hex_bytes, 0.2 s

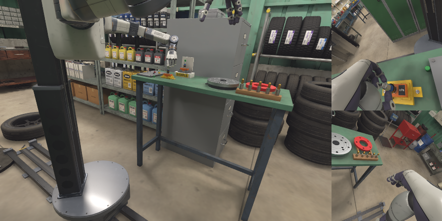R 181 -85 675, 0 100 0, 98 0 22, 96, tips 15 -12 123, 21 106 124, 4 106 125, -13 107 122, -28 104 102. L 31 186 1266, -1 100 0, 9 0 100, 10, tips 17 -29 106, 18 -65 108, 6 -43 72, -10 -41 63, -22 -40 56. Base. Camera 1129, 2 38 93, 100 -5 0

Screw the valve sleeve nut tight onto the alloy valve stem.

8008008008008008000008008008008008008008008008008008008008008008007FD80D8047F27F22C7E3580180280E8008008008008008008017FE816805802819800800800
